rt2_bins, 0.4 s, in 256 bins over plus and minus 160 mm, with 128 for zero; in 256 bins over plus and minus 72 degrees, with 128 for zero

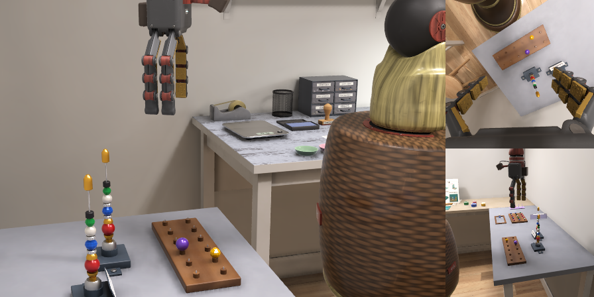R 473 181 259, 0 0 -100, 13 99 0, 132. Camera 357 1159 449, 3 -97 -26, -100 -3 1

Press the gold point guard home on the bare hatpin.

1 128 128 128 128 128 128 1
